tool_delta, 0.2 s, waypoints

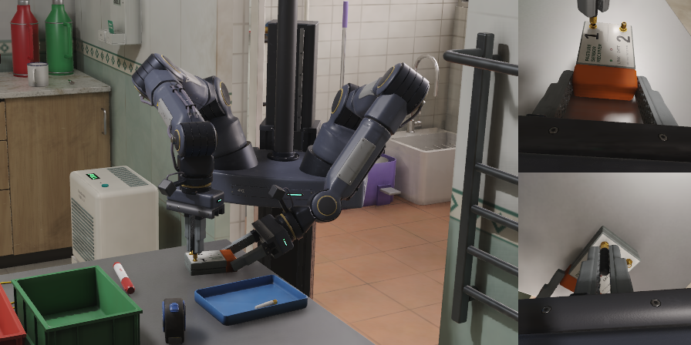R -115 622 1654, 0 100 0, -86 0 50, 9. L -40 664 1696, -86 44 -26, -29 0 96, 64. Camera 1504, 1 27 96, 100 -2 0

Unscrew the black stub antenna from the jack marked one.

R500500501500500482515 L501500500500500500490
